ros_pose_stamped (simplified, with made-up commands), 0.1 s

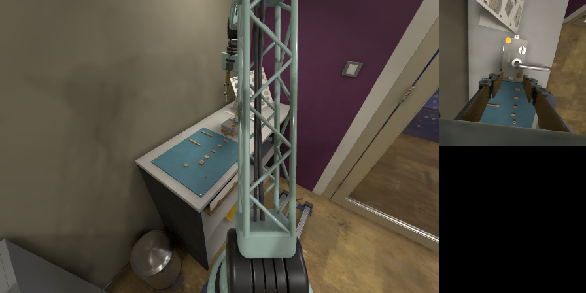R 525 -650 219, 0 -1 -100, -100 2 0, 60. Head -53 39. Camera 31 141 618, 46 -62 -63, -80 -60 0
pose: {position: {x: 0.5251, y: -0.6500, z: 0.2186}, orientation: {x: 0.701, y: -0.713, z: 0.003, w: 0.000}}
gripper: {position: 0.0598}
head: {pan: -0.929, tilt: 0.685}

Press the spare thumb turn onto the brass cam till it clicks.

pose: {position: {x: 0.5249, y: -0.6497, z: 0.2166}, orientation: {x: 0.701, y: -0.713, z: 0.003, w: -0.002}}
head: {pan: -0.928, tilt: 0.683}
